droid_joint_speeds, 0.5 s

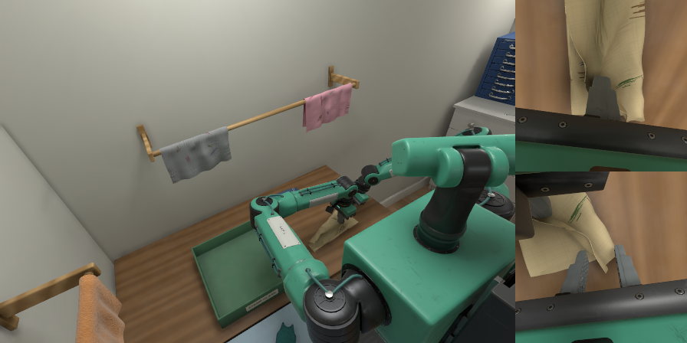R joints 90 61 -116 115 81 -37 -39, 535 -235 814, 24 43 -87, 96 0 27, 34. L joints 81 -4 -100 87 78 -80 3, 479 -166 815, 6 -1 -100, 100 0 6, 0. Torso joints 598. Base. Camera -105 431 1730, 74 -30 -60, -46 -88 -13

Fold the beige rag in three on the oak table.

[-0.01, -0.02, 0.00, -0.02, 0.00, 0.01, 0.00, 0.75, 0.00, 0.00, 0.00, 0.00, 0.00, 0.00, 0.00, 0.96, 0.000, 0.000, 0.000, 0.000]
